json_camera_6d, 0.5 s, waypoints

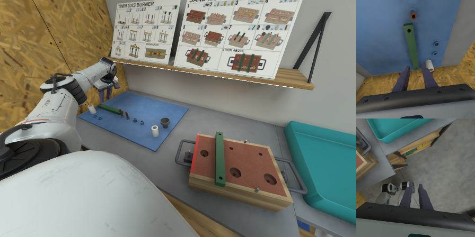R 396 290 83, 0 79 62, 51 53 -68, 20. L -479 -131 778, -48 53 70, -43 55 -71, 39. Base. Head 45 38. Camera 478, 0 -79 -61
{"right": {"position": [0.396, 0.290, 0.083], "rotation": [0.863, -0.310, 0.400, 0.506, 0.534, -0.678], "gripper": 0.020}, "left": {"position": [-0.479, -0.131, 0.778], "rotation": [0.761, 0.647, 0.034, -0.435, 0.549, -0.714], "gripper": 0.039}, "base": [0.000, 0.000, 0.000], "head": [0.779, 0.660]}

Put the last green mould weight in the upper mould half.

{"right": {"position": [0.396, 0.290, 0.083], "rotation": [0.863, -0.310, 0.400, 0.506, 0.533, -0.678], "gripper": 0.020}, "left": {"position": [-0.478, -0.073, 0.825], "rotation": [0.761, 0.648, 0.034, -0.436, 0.549, -0.713], "gripper": 0.039}, "base": [0.000, 0.000, 0.000], "head": [0.778, 0.660]}
